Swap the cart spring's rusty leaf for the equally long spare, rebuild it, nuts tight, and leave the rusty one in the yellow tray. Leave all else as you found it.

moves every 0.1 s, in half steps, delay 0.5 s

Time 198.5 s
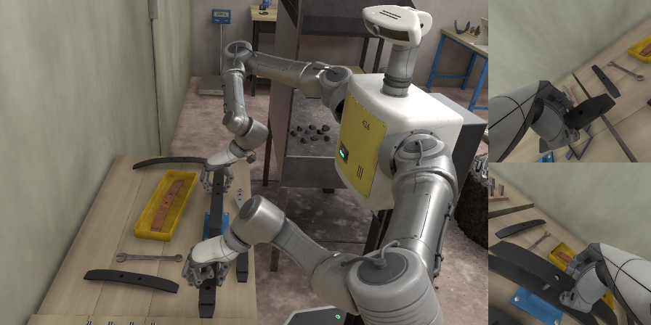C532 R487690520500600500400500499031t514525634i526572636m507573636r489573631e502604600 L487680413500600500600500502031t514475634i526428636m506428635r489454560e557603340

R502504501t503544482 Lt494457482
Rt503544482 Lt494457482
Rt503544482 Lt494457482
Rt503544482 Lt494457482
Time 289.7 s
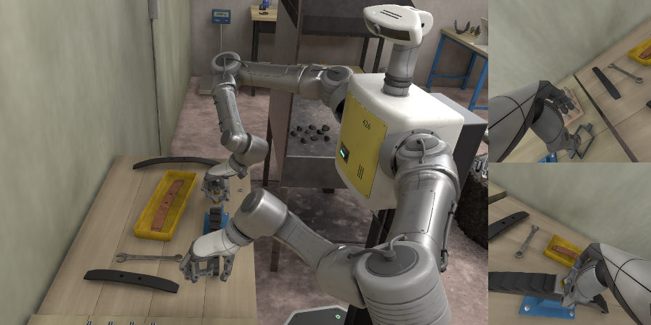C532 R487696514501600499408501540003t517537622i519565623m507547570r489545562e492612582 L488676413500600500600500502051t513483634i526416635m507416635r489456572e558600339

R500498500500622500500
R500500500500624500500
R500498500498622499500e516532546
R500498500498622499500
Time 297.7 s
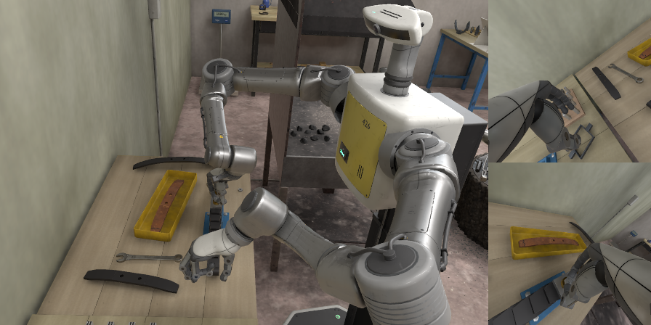C532 R487697514500600499455501589003t517537622i519565623m507548568r489546561e486611568 L488675413500600500600500502051t513483634i526416635m507416635r489456572e558599339

R501498498500620500500t500510496
R500498500500620500500t501510497
R500496500499620502500t501510497
R502496501499620502500t501510497i502490496
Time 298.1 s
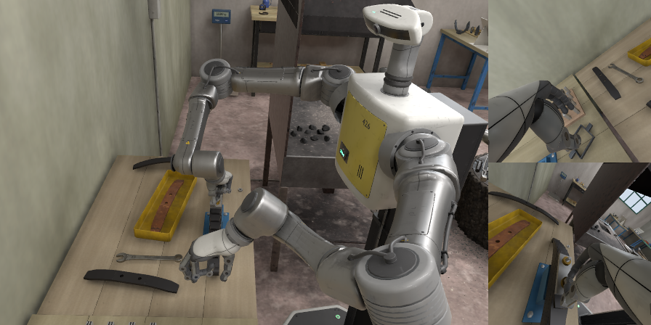C532 R487696513500600500543500590003t518538622i518565623m507549567r489546560e484610562 L488675413500600500600500502051t513483634i526416635m507416635r489456572e558600339

R502498501497618500500t501510496
R500498503497620500500t501510496
R500498503499620502500t500510496
R500498503499618502500t500510496
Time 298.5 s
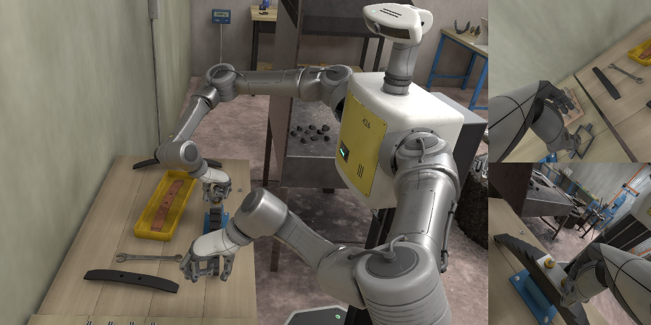C532 R486697513500600501597500522003t518538622i519565623m507549567r489546560e489617574 L488675413500600500600500502051t513483634i526416635m507416635r489456572e558600339

R502498501499616502500t500510496
R503496503499602502500t500510496
R503498503497588503500t501510496e522448527
R502498501499576502500t501508497i501492497e497424503 Le497502503
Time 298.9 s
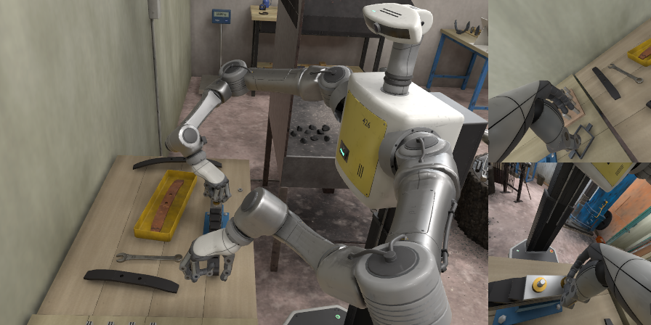C532 R486697513500600501578500438003t517537622i519565623m507549567r489546560e500619594 L488675413500600500600500502051t513483634i526416635m507416635r489456572e558600339

R503496500499546502500t500503499i500498499
R503496500t500499500i500501500
hold
Ri500501500
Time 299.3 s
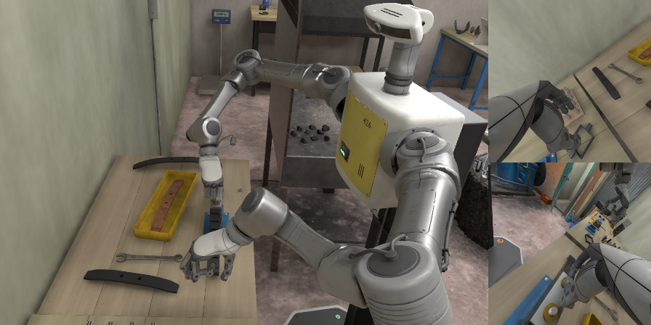C532 R486697514501600501509501400004t517537622i519565623m507549567r489546560e511614609 L488675413500600500600500502051t513483634i526416635m507416635r489456572e558600339

Rt500499500i500501500
Rt500497500i500503500
R503498500500500500500t499496500i499504500
Rm500500501r500499501
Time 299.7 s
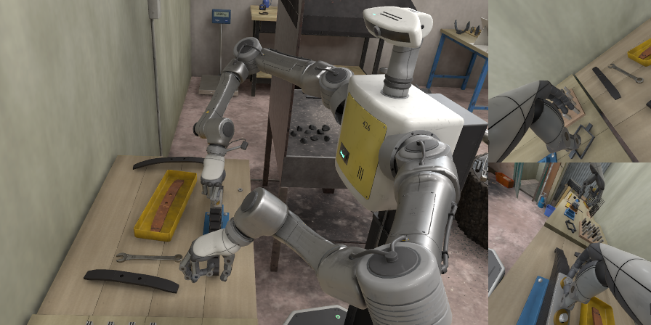C532 R486696514500600500480500402006t517535623i519566623m507549567r489546560e511603609 L488675413500600500600500502051t513483634i526416635m507416635r489456572e558600339

Ri499501500m500499506r500498505
Rm500498508r500499507
Rm500498508r500500507
Rm500500506r500499506
Rm500500505r500499504
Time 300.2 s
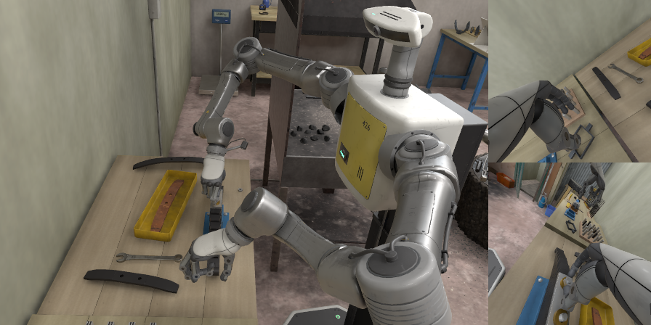C532 R486696514500600500481500402010t517533622i519569623m507549567r489546560e511603609 L488675413500600500600500502051t513483634i526416635m507416635r489456572e558600339

Rr500499503
R503500500500494500500
R503500500502468501500e505544504 Le497502500
R501498498500440500500e506574502
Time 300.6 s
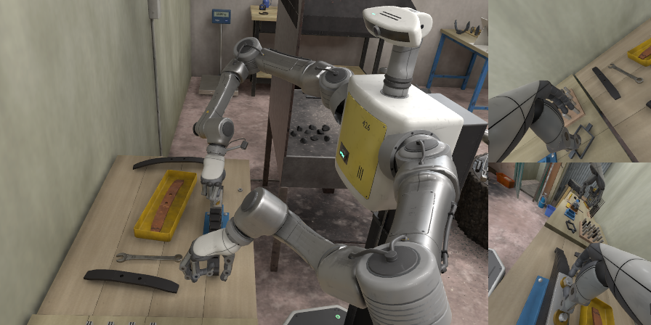C532 R486696514500600500481500402011t516531622i518570623m507547575r489545566e511603609 L488675413500600500600500502051t513483634i526416635m507416635r489456572e558600339

R503498497498424499500
R501500498500406500500
R501500496500390500500
R502498494500380500500
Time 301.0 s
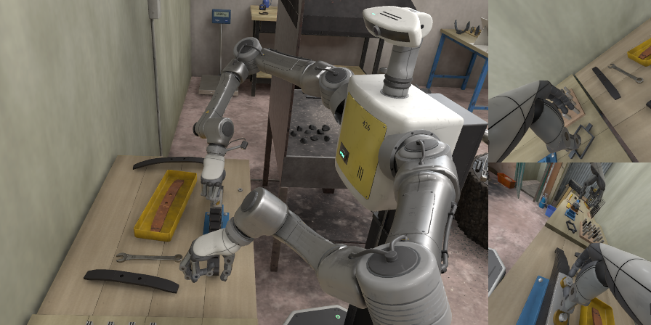C532 R486696514500600500482500402011t516531622i518570623m507547580r489544571e511604610 L488675413500600500600500502051t513483634i526416635m507416635r489456572e558600339

R504498495500378500500
R504498498502380501500
R504496498503380503500
R503496500504378501500e444478397
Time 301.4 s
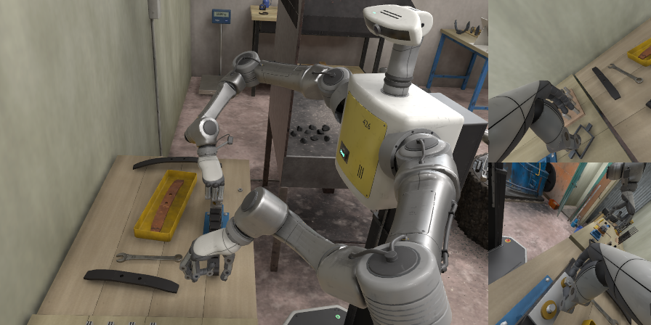C532 R486697514500600500536500407011t516531622i518570623m507547580r489544571e510616607 L488675413500600500600500502051t513483634i526416635m507416635r489456572e558600339

R503498500504378501500
R503498500503378503500e460466409
R502498501503378503500
R502496504503380503500
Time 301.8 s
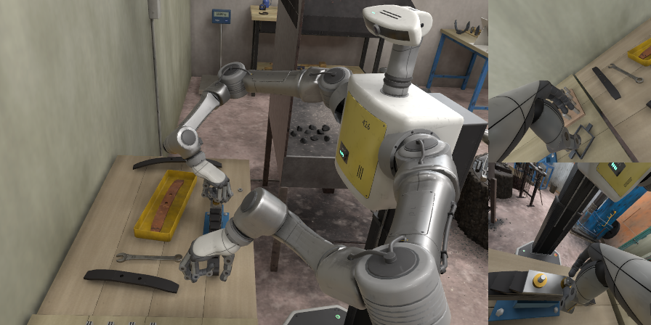C532 R486697513500600498595499469011t516531622i518570623m507547580r489544571e497621590 L488675413500600500600500502051t513483634i526416635m507416635r489456572e558600339

R502498504502378504500e486476456
R502498504502378504500
R500498506502380504500
R499496504500380503500
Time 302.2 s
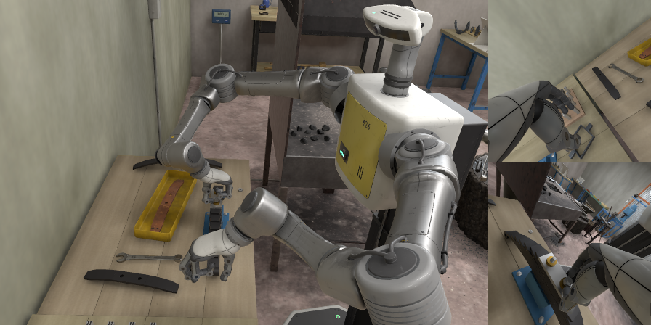C532 R487697513501600498583500556011t516531622i518570623m507547580r489544571e488616571 L488675413500600500600500502051t513483634i526416635m507416635r489456572e558600339

R499496504500380503500
R499498504500380503500e505440515
R500498503500380503500
R500496503500380500500
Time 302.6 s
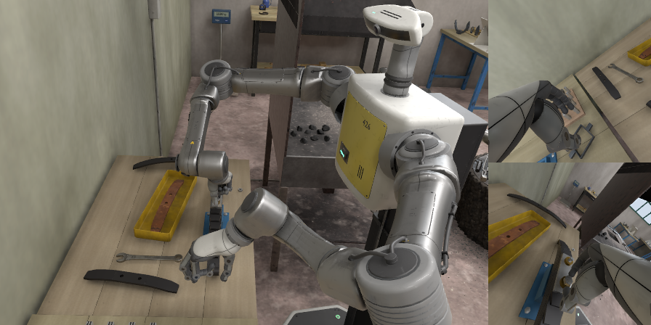C532 R488697513501600499508501600011t516531622i518570623m507547580r489544571e484610562 L488675413500600500600500502051t513483634i526416635m507416635r489456572e558600339

R499496504500380500500
R499496504499380502500
R502498504497380500500e555456601
R503498503498380499500e564480615
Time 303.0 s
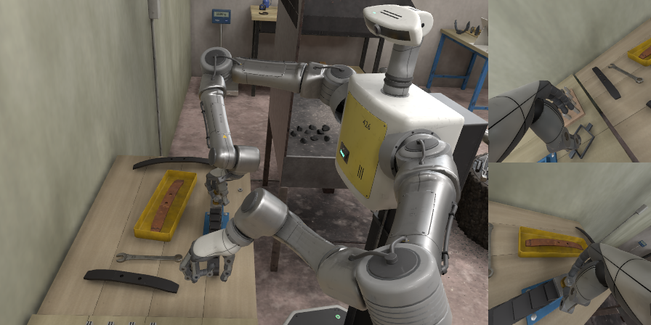C532 R487697514500600500427500568011t516531622i518570623m507547580r489544571e485599563 L488675413500600500600500502051t513483634i526416635m507416635r489456572e558600339

R500498503498380499500t500502500i500499500e554482584
R499498502497378497500t501505500i500495500e518452507
R497496497494386498500
R493492496494426500500t501506500i500499500
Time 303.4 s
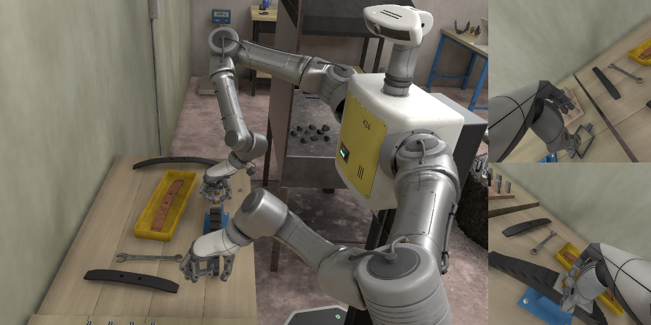C532 R486697514500600501401500486011t516531622i518570623m507547580r489544571e490586576 L488675413500600500600500502051t513483634i526416635m507416635r489456572e558600339

R496492499498472499500t501502500i500502500
R502496501t501505498i501496498
R503498503498506499500t501509496i502490496m500500497r500500497
R503500500498540499500t501513495i502487495
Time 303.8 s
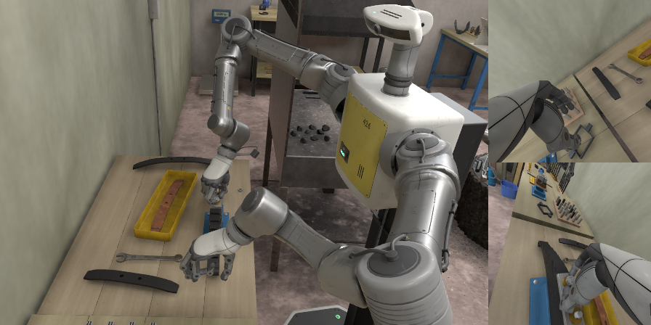C532 R487697514500600503450502413010t517533623i518570624m507547580r489544571e499579590 L488675413500600500600500502051t513483634i526416635m507416635r489456572e558600339

R504500498500580500500t501512496m500500496r500500497
R506498502501604498500t501512496m500500497r500500497e545626616
R505496507500616500500t501513496i501493497m500500497r500500497
R502496501500622503500t501511496i502491496m500500497r500500497e483598495
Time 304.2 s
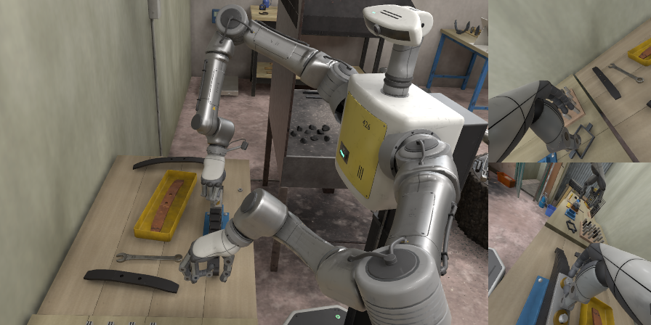C532 R486696514500600500481500402006t517535623i518568624m507547580r489544571e496571579 L488675412500600500600500502051t513483634i526416635m507416635r489456572e558600339

R503498500500624503500t501511496i502490496m500500497r500501497
R504498498500622503500t501511496m500500497r500501497e441572416
R504498498500622503500t501511496m500500497r500501497
R504498498503622503500t501511496m500500497r500501497e452572400
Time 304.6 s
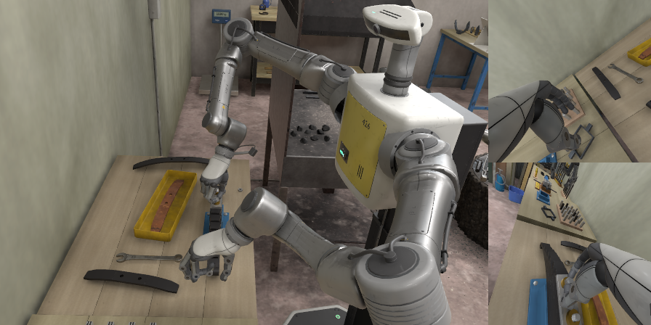C532 R486697514501600501437501422003t517537622i519565622m507547576r489544567e502587597 L488675413500600500600500502051t513483634i526416635m507416635r489456572e558600339

R504498498503622500500t501511496m500501497e457538394
R504498498503622500500t501511496r500501499e457486391
R504498498503622500500t501511496e463454399
R504496498503622500500e475448422
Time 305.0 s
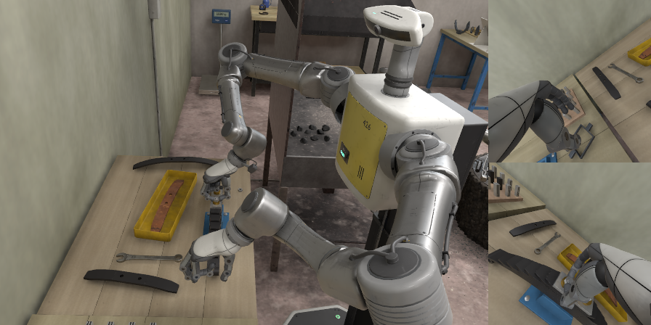C532 R487697514501600499400501501002t518538622i519565623m507547572r489545563e496606590 L488675413500600500600500502051t513483634i526416635m507416635r489456572e558600339

R501496498503622500500e489482464
R501496498501622498500
R501496498500620500500
R502498501500620500500
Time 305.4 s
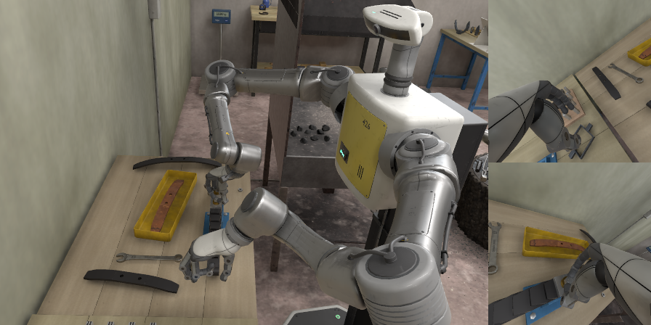C532 R487697514501600499438501579003t518538622i519565623m507548568r489546561e487612570 L488675413500600500600500502051t513483634i526416635m507416635r489456572e558600339

R502498501500620500500
R500498500497618500500
R500498500497620500500
R502498501499620502500
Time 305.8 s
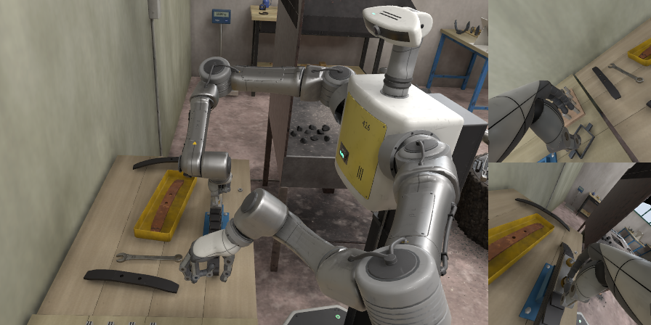C532 R487697513500600500524500597003t518538622i519566623m507548568r489546561e484609561 L488676412500600500600500502051t513483634i526416635m507416635r489456572e558601339

R502498501500618500500
R502498501497618500500
R502498501499620502500
R503498503499620502500
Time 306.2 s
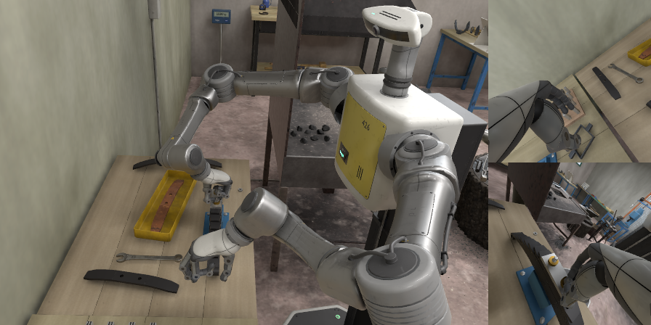C532 R487697513500600501591500542003t518538622i519565623m507548568r489546561e488617573 L488675413500600500600500502051t513483634i526416635m507416635r489456572e558600339

R503498503499620502500
R503496503499608502500
R502496501497594503500
R503498500497582503500t501510496m500501499e508430512 Le497500500
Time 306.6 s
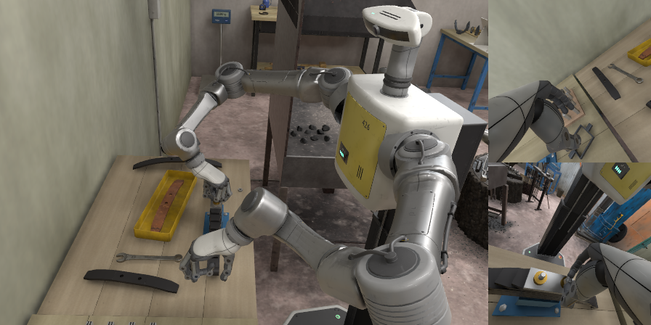C532 R486697513500600501590500455003t518538622i519565623m507548568r489546561e498620592 L488675413500600500600500502051t513483634i526416635m507416635r489456572e558600339

R503498500499558502500t500505498i500495498m500501500
R503496500499526502500t500500501i500500501m500499500e491460492
Rt500499500i500501500m500499501
Ri500501500
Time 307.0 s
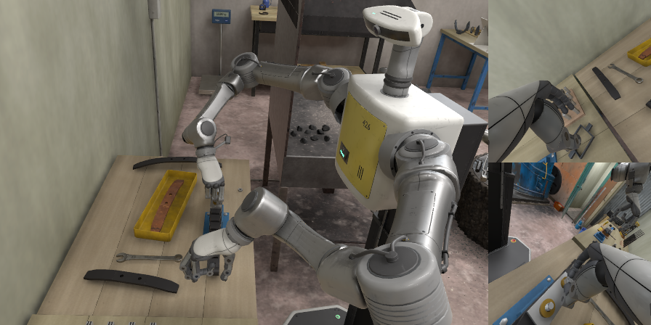C532 R486697514501600501523501403003t518538622i519565623m507548568r489546561e511615608 L488675413500600500600500502051t513483634i526416635m507416635r489456572e558601339

Rt500500499i500501499
Rt500499499i500502499
Rt500496499i500504499
hold
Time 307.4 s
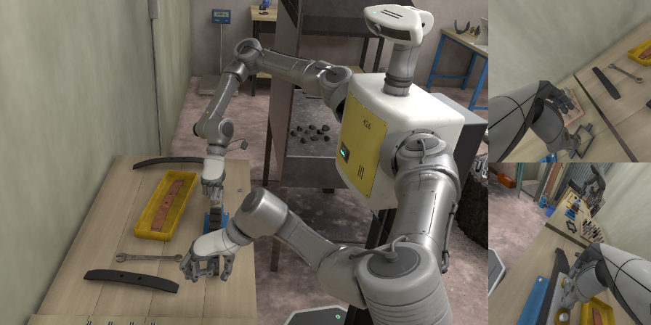C532 R486697514500600500481500402004t517537623i519565623m507549568r489546561e511603609 L488675413500600500600500502051t513483634i526416635m507416635r489456572e558600339

Rt499496500m500499504r500499504
Ri499500501m500500506r500499506
Rm500499508r500499506
Rm500500507r500499506
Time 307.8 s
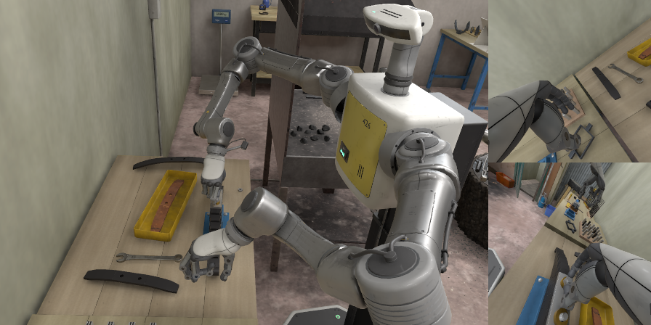C532 R486696514500600500481500402006t517535622i519568623m507548568r489546561e511603609 L488675413500600500600500502051t513483634i526416635m507416635r489456572e558600339

Rm500500505r500499505
Rm500500503r500499504
hold
R503500500500480500500
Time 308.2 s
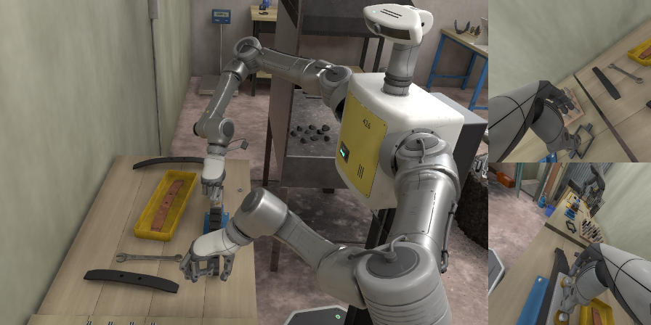C532 R486696514500600500481500402012t517531622i519571623m507547572r489545564e511603609 L488675413500600500600500502051t513483634i526416635m507416635r489456572e558600339

R501500498500450500500e503552503
R501498498500430500500
R501498498500414500500
R501498496500394500500
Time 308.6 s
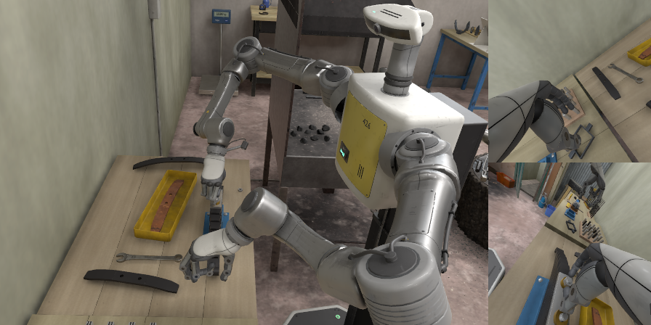C532 R486696514500600500481500402012t516531622i518570624m507547579r489544571e511603609 L488675413500600500600500502051t513483634i526416635m507416635r489456572e558600339

R502500494500382500500
R502498494500380500500
R503498497503380500500
R504498498504380501500
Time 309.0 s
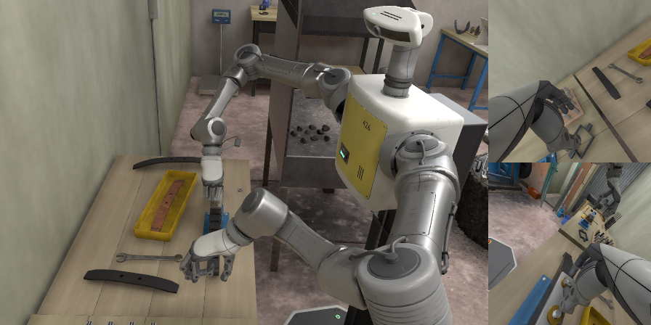C532 R486697514500600500512500401012t516531622i518570624m507546579r489544571e511611609 L488675413500600500600500502051t513483634i526416635m507416635r489456572e558601339

R503498500503380503500
R504498501503380503500
R504498501504378501500e460474406
R503500503504378501500
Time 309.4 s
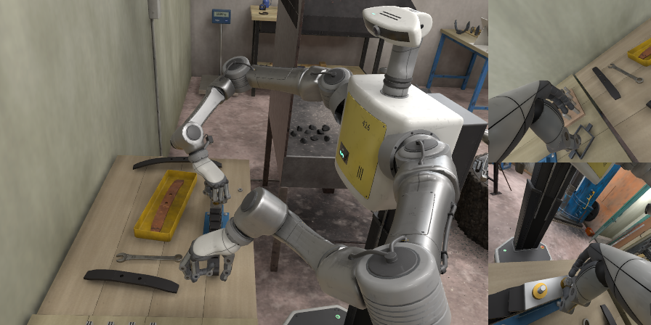C532 R486697513500600499581499442012t516531622i518570624m507546579r489544571e500618596 L488675413500600500600500502051t513483634i526416635m507416635r489456572e558601339

R502498501503378503500
R502498504502380504500
R502498504502380504500
R502500504503378503500
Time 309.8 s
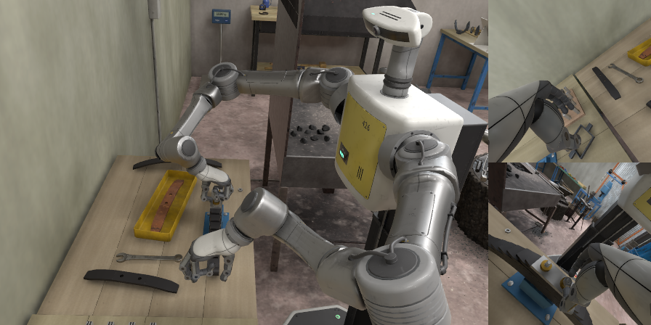C532 R487696513500600498596500527012t516531622i518570624m507546579r489544571e490617577 L488675413500600500600500502051t513483634i526416635m507416635r489456572e558601339

R499498504502378501500e494452479
R499498504500380503500
R499498504500380503500
R502498504499378502500
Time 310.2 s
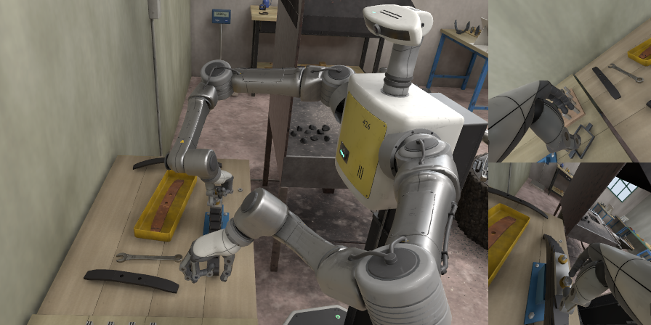C532 R487696513501600499539501592012t516531622i518570624m507546579r489544571e485610563 L488675412500600500600500502051t513483634i526416635m507416635r489456572e558600339

R502498504499380502500
R500496503499380502500
R499496502500380500500
R500498503498380499500e549452599
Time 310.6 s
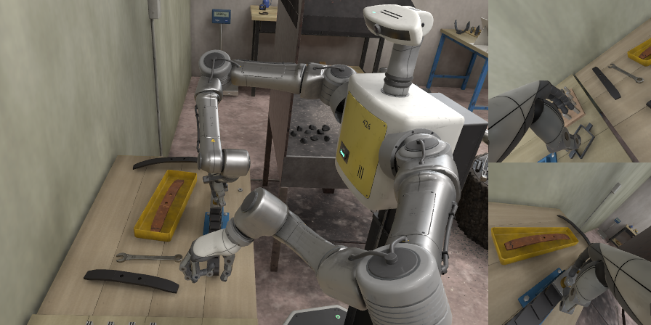C532 R487697514501600500452500588012t516531622i518570624m507546579r489544571e484601559 L488675412500600500600500502051t513483634i526416635m507416635r489456572e558600339

R502498504498380499500e563478622
R502498504497380500500e563488608
R500498503496378499500t500503500i500497500e537470549
R498498496494378498500t501505500i501495500
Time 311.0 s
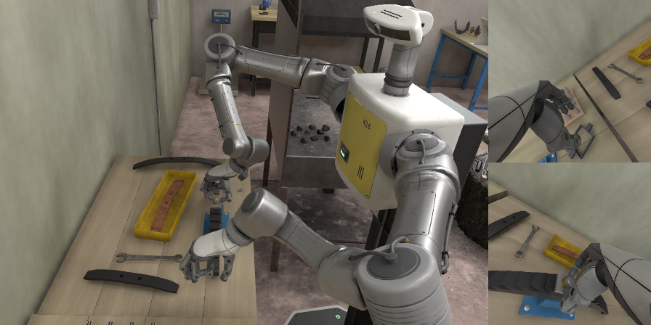C532 R487697514500600501402500518012t516531622i518570624m507546579r489544571e487589569 L488675413500600500600500502051t513483634i526416635m507416635r489456572e558600339

R494494495496408499500i500499500
R496492499498456499500t501505500i500502500
Rt501505500
Rt500502499i500497499
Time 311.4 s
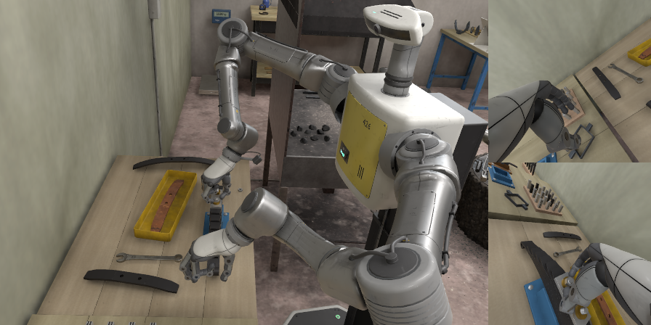C532 R487697514500600502425502434012t516531622i518570624m507546579r489544571e498583589 L488675413500600500600500502051t513483634i526416635m507416635r489456572e558600339

R503498503498522499500t500506498i501492498m500500499r500500498
R503500497498558499500t501509496i502488496m500500496r500500497e529572592
R504500498500584500500t501511496i502489496r500500497
R506498505501600498500t501512496m500500496r500500497e541628599
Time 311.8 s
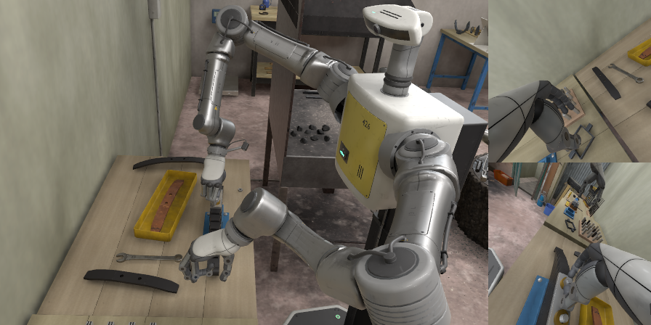C532 R486697514500600501480501402007t517534622i518569624m507547580r489544571e496571579 L488676412500600500600500502051t513483634i526416635m507416635r489456572e558600339

R505498507502614501500t501512497i501492497m500500497r500500497e508610536
R503498500500622503500t501510497i502489495m500500497r500500497e473598479
R504498498499624504500t500508497i502489495m500500497r500500497e449584437
R504500498500624503500t500509497m500500497r500501497e438574406
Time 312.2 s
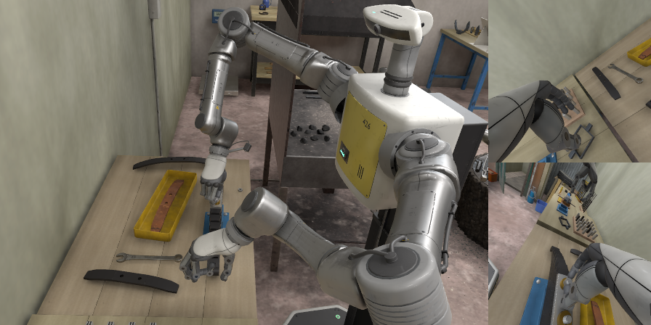C532 R486697513500600500462500408005t517534622i519564622m507547578r489544570e499577588 L488675413500600500600500502051t513483634i526416635m507416635r489456572e558600339

R504500498502622501500t500509497m500500497r500501497
R504498498502620501500t500509497m500500497r500501497e453556398
R507500498503620500500t500510497m500501498e454514388
R505500497504622501500t500510497m500501498r500501498e456474387
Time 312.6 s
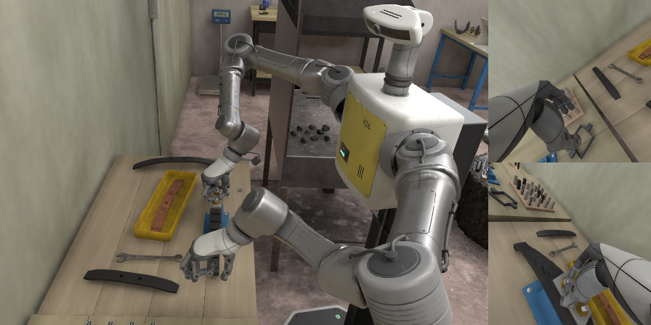C532 R487696514502600500407502463002t518538622i519565623m507547574r489544566e501600598 L488675413500600500600500502051t513483634i526416635m507416635r489456572e558600339

R505498497504622501500t500509497m500502499e465450403
R503498497503622500500t500509497r500502499e479456433
R501498498501622498500t500509497e491480468
R501498498500622500500t500509497
